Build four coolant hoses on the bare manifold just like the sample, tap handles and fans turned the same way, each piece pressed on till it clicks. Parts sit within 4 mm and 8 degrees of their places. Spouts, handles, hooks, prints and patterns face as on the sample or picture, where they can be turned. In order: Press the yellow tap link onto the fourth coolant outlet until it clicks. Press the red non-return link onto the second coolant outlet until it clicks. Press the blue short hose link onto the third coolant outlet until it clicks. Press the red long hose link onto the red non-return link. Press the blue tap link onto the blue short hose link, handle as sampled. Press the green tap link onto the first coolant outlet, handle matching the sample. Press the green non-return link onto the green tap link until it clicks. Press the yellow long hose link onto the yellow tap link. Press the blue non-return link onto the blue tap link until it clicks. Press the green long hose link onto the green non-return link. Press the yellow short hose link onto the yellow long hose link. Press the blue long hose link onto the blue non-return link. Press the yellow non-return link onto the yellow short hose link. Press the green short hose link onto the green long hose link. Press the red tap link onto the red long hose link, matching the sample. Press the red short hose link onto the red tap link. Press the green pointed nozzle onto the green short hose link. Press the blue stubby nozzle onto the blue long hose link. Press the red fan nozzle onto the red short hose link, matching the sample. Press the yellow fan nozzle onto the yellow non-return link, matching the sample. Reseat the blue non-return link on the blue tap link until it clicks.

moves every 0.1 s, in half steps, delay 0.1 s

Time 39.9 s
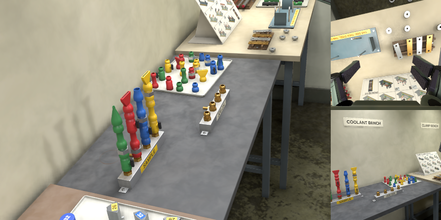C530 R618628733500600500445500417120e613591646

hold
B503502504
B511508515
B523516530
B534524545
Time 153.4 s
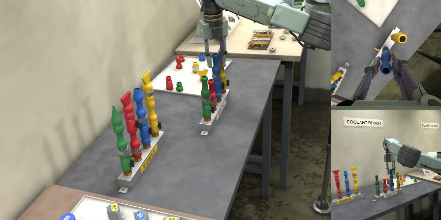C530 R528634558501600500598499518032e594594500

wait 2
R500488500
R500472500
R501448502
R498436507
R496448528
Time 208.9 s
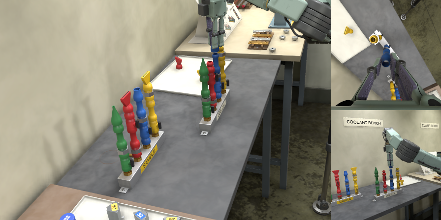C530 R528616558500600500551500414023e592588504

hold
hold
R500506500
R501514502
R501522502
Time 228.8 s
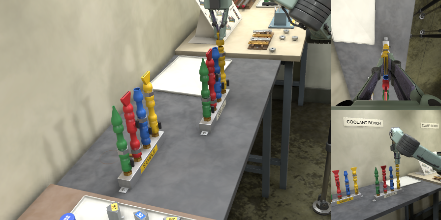C530 R534615573500600500592500462007e590582508

R501522498502500501500
R500524500
R500526500
R500526500
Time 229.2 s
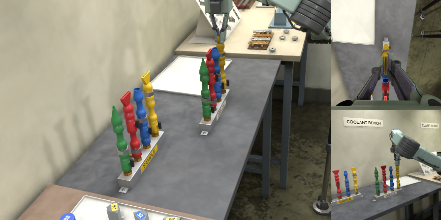C530 R534619573499600501592501462007e590584506

R500530500
R500534500
R498532499
R498536499
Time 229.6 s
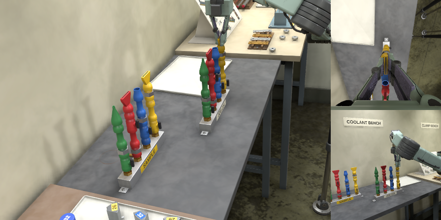C530 R534620573498600501592502462007e590585506

hold
hold
R498522499
R498510499
R498502499
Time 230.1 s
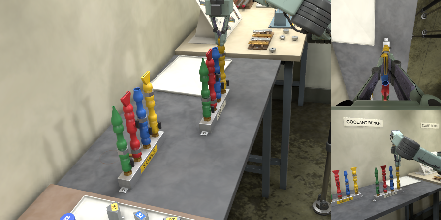C530 R534620573499600501592501462007e590585506

R500498500
hold
R500496500
hold
hold
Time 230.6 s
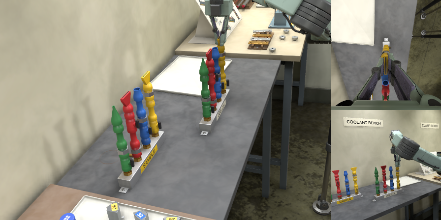C530 R534620573500600501592501462007e590585506

R500496500500500500514
hold
hold
hold
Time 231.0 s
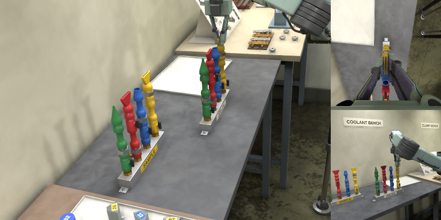C530 R534620573500600501592501462015e590585506

R500502500
hold
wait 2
R500490500
R502478499
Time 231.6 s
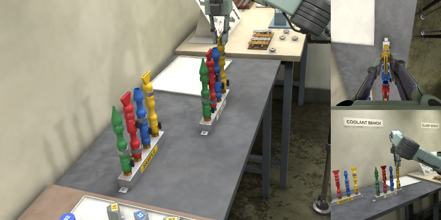C530 R534620573500600501592501462022e590585506

R506460498
R513450494498496501500
R535454486498488501500e521492494
R559468475499480498540e534510480
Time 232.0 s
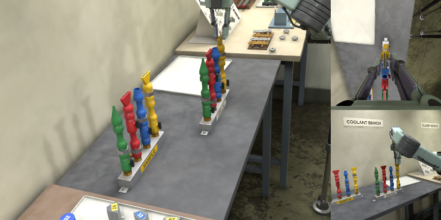C530 R536611572499600500593501464022e592581507

R579486465499474498540e557518467
R591498462499472498540e580512467
R594504463499470498540
R584508466499472498540
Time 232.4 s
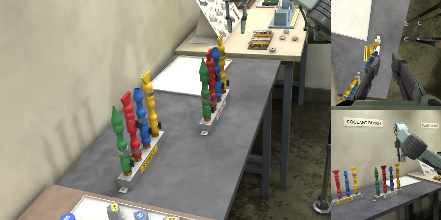C530 R553608565499600500598501481038e608585500

R565508473499478498532
R543508482499486498500
R521504492
R507502496499498498500
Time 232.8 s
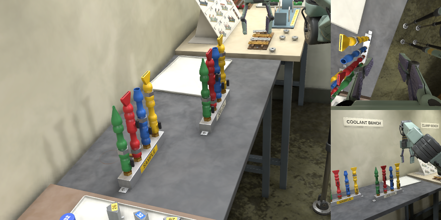C530 R565610560500600500600500495074e618587497

hold
hold
hold
B496499503
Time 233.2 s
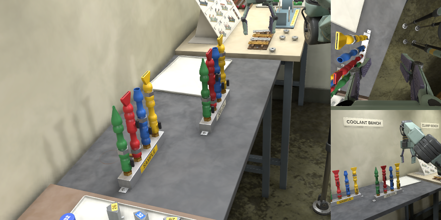C530 R565610560500600499600500496075e618587497

B485497510
B471493521
R506498500 B457489531
B447486538
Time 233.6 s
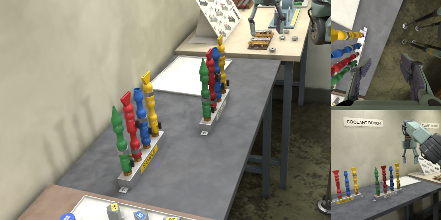C530 R576610554501600499600499501075e633587495

B443485540
B445486539
B451487536
B463491528
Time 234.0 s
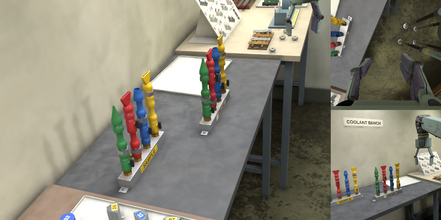C530 R603610546500600500599500512075e665587493

B477494517
hold
hold
hold
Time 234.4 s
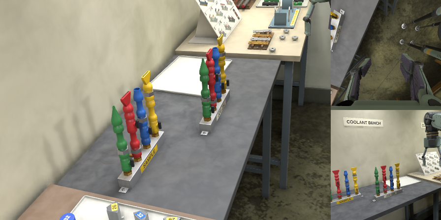C530 R610610544500600499599500515075e674587494

hold
hold
hold
hold
R490506501505498505466
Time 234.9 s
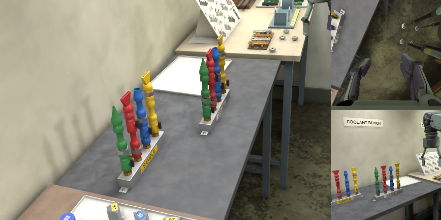C530 R609610544500600500599500515075e673587493

R476514503513494509500
R452526505527488515500e521526492
R433536506538482523500e530538489
R421542506544478529500e523572479
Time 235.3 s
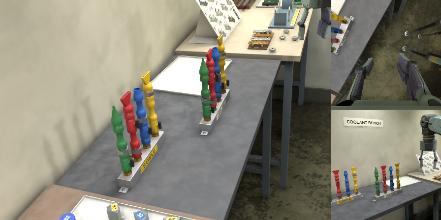C530 R601615545490598516597506524052e677592492

R411548509549478532500e511602472
R407550510551476533500
R407548510551476533500
R408546507551476533500
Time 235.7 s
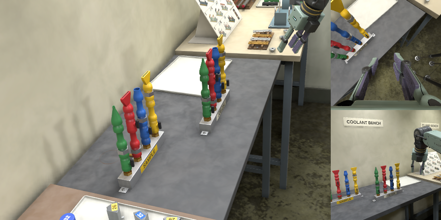C530 R582625547464582545589515543041e678615487

R407546508552476535500
R408546507551476533500
R408546507551474533500
R408546507551474533500
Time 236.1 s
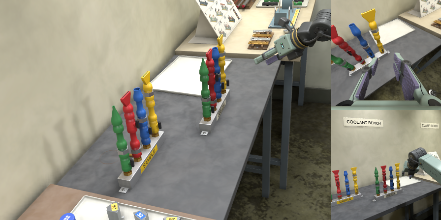C530 R563635548440551561576514563041e677644489

R410546507549474534500
R414544506549476532500
R416542505546478531500
R436532501536482523500
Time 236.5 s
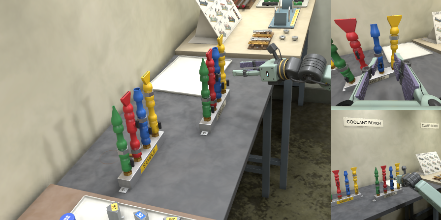C530 R545644550422514561562505578041e674673501

R455524502526486518500
R477512500
R492506500505496503500
R498500499
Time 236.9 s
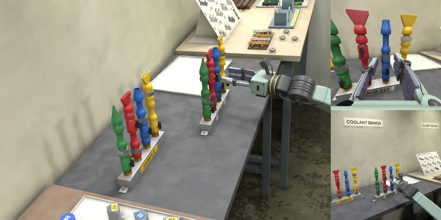C530 R539647550418500557557500582041e671683508

hold
hold
hold
R491500507
R481500514
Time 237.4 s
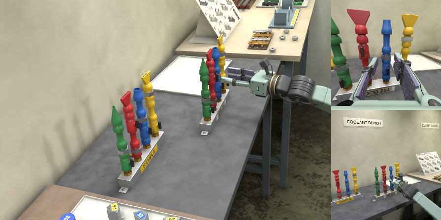C530 R538647550418500557557500582041e671683508

R469500521
R462500527501500502500
R459500530
R460500528
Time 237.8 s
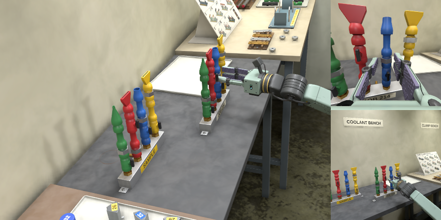C530 R532647555418500557557500582041e663681506

R471500521
R482500511
R493502504
hold
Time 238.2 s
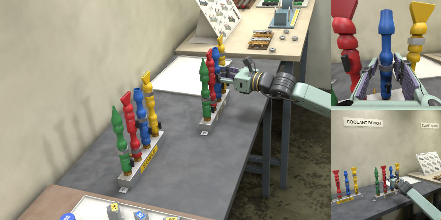C530 R526647559418500557557500582041e659680505

R500500500
R500498500498500501460
hold
hold
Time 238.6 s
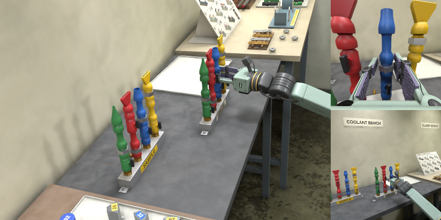C530 R526647559418500557557501582039e659680505

hold
hold
hold
hold
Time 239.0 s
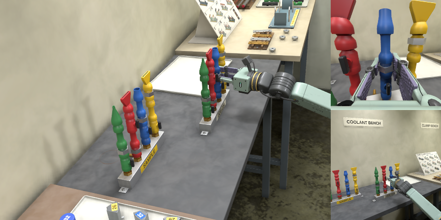C530 R526647559418500557557501582029e659680505

hold
hold
hold
R499496498
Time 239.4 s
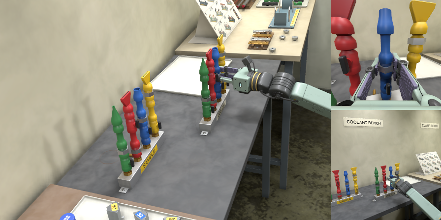C530 R526647559418500557557501582029e658680505

R499492498
R499490498
R499488498
R499486498
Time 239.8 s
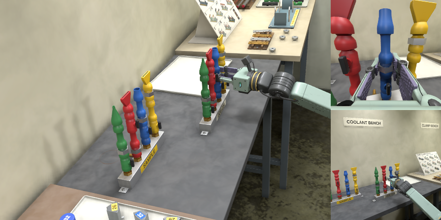C530 R526647559418501557557500582029e658679505

R501484498
hold
hold
R501482498
hold
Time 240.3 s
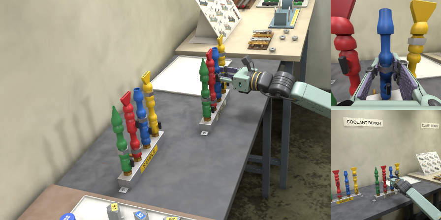C530 R526645559418500557557500582029e658678504

R498496501500500500500
hold
R500498500
hold
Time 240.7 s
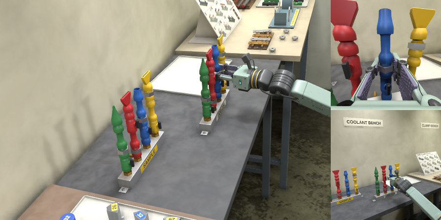C530 R526644559418500557557500582029e658678504

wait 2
R501504502498500501500
R501510504
R501514504
R501514502
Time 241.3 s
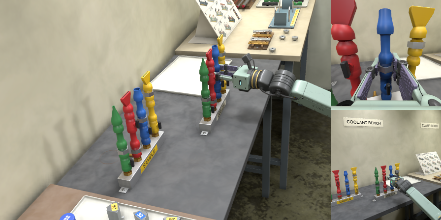C530 R526646559418500557557501582029e658679505

R500514500
R500514500
hold
R499516502
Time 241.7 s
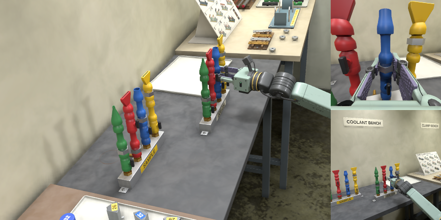C530 R526647559418499557557502582028e659680506

hold
hold
R497516503497500497500
R497518503496500495500
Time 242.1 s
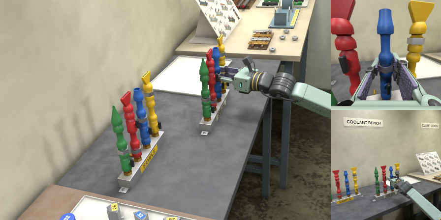C530 R526647559418499557557502582028e659680505

R497520503
R496522501498502494500
hold
hold
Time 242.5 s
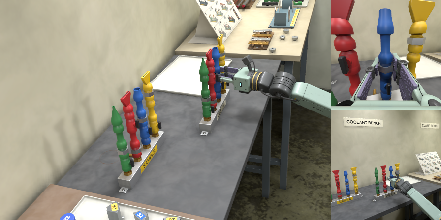C530 R526647559418501557557502582028e658679505

R499514502499500498500
R500508500500500500500
R500502500
R500498500500500500500
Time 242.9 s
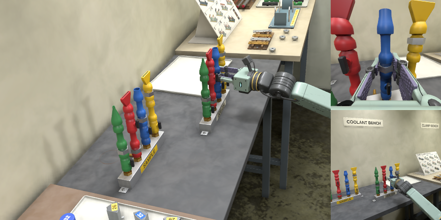C530 R526647559418500557557502582028e659680505

R500496500501500502500
hold
hold
R502494499
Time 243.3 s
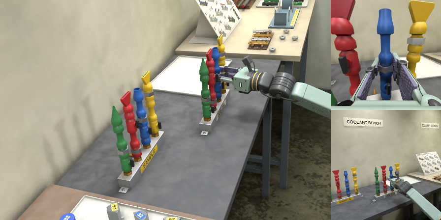C530 R526647559418500557557502582028e659680505

R504490499
R504488499
R504486499
hold
R504490499
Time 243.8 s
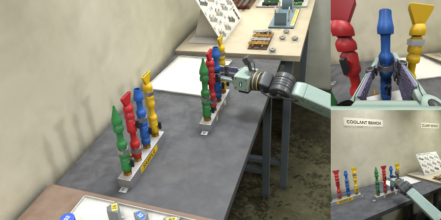C530 R527644559418499557557502582028e659679505

hold
R500504500
hold
R500498500
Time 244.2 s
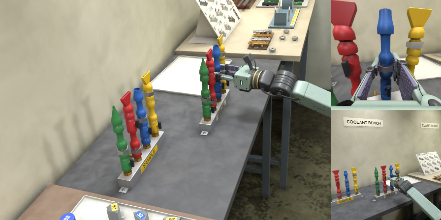C530 R527645559418499557557502582028e659679505

hold
hold
hold
R502498499
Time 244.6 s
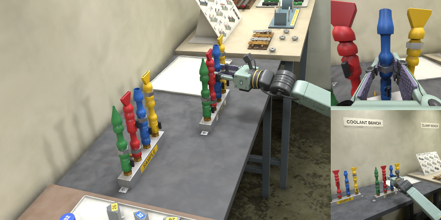C530 R527644559418499557557502582028e659679505

hold
hold
hold
hold
R498502501500496500500
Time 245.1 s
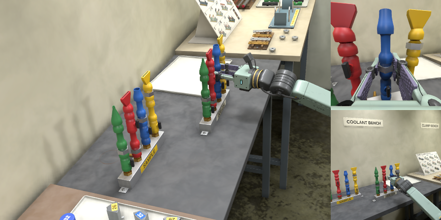C530 R527644559418499557557502582028e659679505

R496504501499490498500
R496506501499484498500
R498506501499478498500
R498506501500474500500
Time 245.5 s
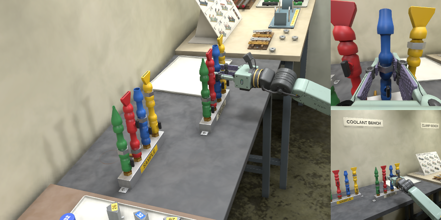C530 R526645559413500550550502587028e660679505

R499506498500476500500
R499510498500482500500e498548546
R499510498500490500500e502526529
R499506498500496500500e502512514
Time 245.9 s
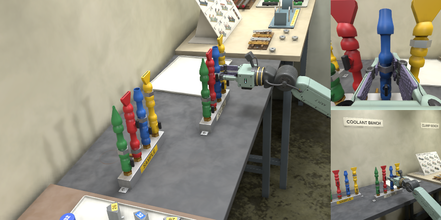C530 R526646559407500537536502593028e660689514

Re499504504
hold
hold
hold
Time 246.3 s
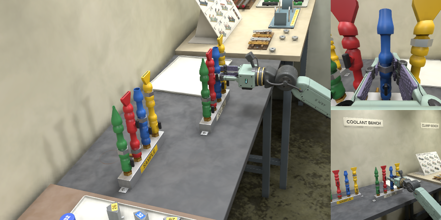C530 R526646559407500536536501593028e660689514

R498508499
R498510499499500498500
R496514499499500496500
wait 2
R496518501
R496520501499500496500
R496522501
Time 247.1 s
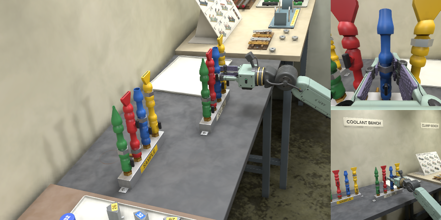C530 R526646559406500535535502594028e660690515

R494524500
hold
hold
R496516501
R498508501499500498500
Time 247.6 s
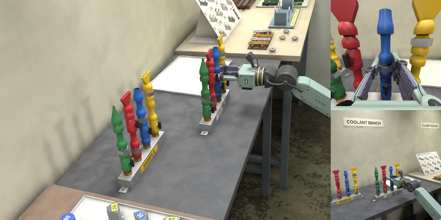C530 R526647559406500535535502594028e659690515

R500502500500500500500
R500498500501502502500
R500496500
hold
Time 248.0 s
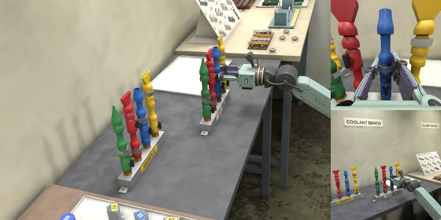C530 R526646559407499536536502593028e660690514

hold
hold
R499496498
R499490498
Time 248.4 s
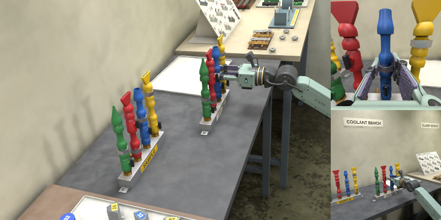C530 R526646558407499536536502593028e660689514

R498490501499500498500
hold
hold
R500504500
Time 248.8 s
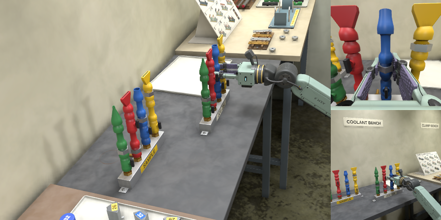C530 R526644559407500536536502593028e658689514

R502510499
R500516500
R498516501
R498516501499500498500
